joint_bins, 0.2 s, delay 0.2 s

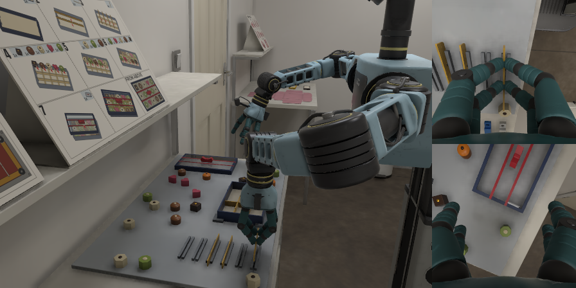R joints 105 86 -116 122 -101 55 -76, 461 -314 945, 38 18 -91, 42 -91 0, 112, tips 19 -66 131, 19 66 131, -19 66 131, -19 -66 131. L joints 91 68 -113 134 -106 74 -109, 333 222 877, 0 0 -100, -100 -5 0, 0, tips 19 6 130, 19 -7 131, -19 -6 131, -19 6 131. Torso joints 712. Base. Camera 250 999 1364, 22 -92 -32, -97 -23 1

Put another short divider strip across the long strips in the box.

128 128 128 128 128 128 128 255 128 128 128 128 128 128 128 128 128 128 128 128 125 108 134 119 132 130 165 0 128 128 128 128 128 128 128 128 128 128 128 128 128 128 128 128
